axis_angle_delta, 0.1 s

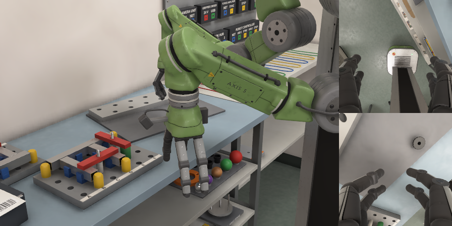R 238 -478 106, 4 6 -100, -91 41 -1, 41, tips 19 -28 146, 18 29 146, -18 29 147, -18 -28 146. L 373 109 154, 0 0 -100, 0 -100 0, 126, tips 18 74 147, 18 -74 147, -18 -74 147, -18 74 147. Base. Camera 603 868 606, -24 -90 -38, -96 26 -2

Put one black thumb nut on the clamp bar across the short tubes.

right position: -4.6 -1.2 -2.0; rotation: 0.04 0.06 -1.00 8.2; gripper: 4.1; thumb: 0.0 -0.1 0.0; index: 0.0 0.0 0.0; middle: 0.0 0.0 0.0; ring: 0.0 0.0 0.0
left rotation: -0.03 -1.00 -0.09 0.1
base: 0.0 0.0 0.0
